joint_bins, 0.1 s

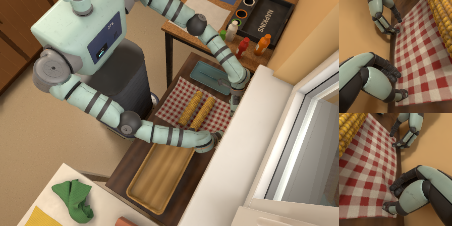R joints 70 12 -31 33 79 -60 -34, 674 -39 13, 12 -4 -99, 48 88 2, 24, tips 11 20 105, 17 57 105, 4 56 105. L joints 69 29 -53 43 102 -54 -35, 673 131 13, 11 4 -99, -50 87 -2, 24, tips 10 -20 105, 17 -57 105, 3 -56 105. Torso joints 207. Base. Camera 603 -333 984, -18 29 -94, 85 52 -1

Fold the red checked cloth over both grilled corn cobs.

127 128 127 130 127 128 130 45 128 130 128 128 127 128 128 127 128 128 128 128 129 127 128 129 47 128 127 128 129 129 128 128 129 128 128 128 128 128
